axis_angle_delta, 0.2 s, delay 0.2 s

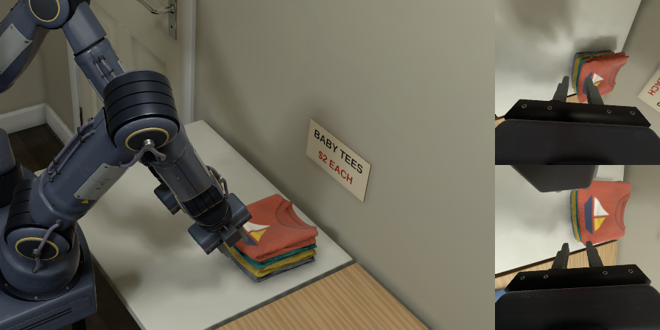R 416 -261 128, 47 13 -87, 88 -2 47, 33. L 418 -155 128, 47 -14 -87, 88 -2 47, 32. Base. Camera -245 -1150 1152, 49 64 -60, 82 -57 6

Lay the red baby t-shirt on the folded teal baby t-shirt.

right position: -0.5 0.0 1.8; rotation: 0.00 1.00 0.00 4.4; gripper: 3.7
left position: -0.5 0.0 1.8; rotation: 0.02 1.00 0.00 4.7; gripper: 3.7
base: 0.0 0.0 0.0
